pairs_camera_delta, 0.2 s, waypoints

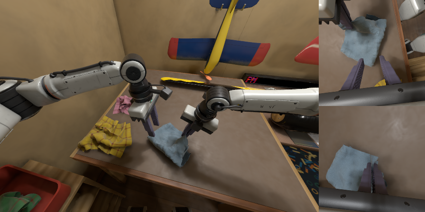R 126 139 519, -19 62 76, 87 47 -16, 4. L -23 93 443, 17 74 66, -31 67 -67, 44. Base. Head 0 45. Camera 1300, 0 -71 -71

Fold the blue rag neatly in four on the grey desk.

R: position x=+11 y=-6 z=-10 rotation rx=+3.0 ry=-6.7 rz=+2.5 grip=+1 | L: position x=+0 y=+0 z=+0 | base forward=+0 left=+0 turn_left=+0.0 | head pan=+0.1 tilt=+0.0
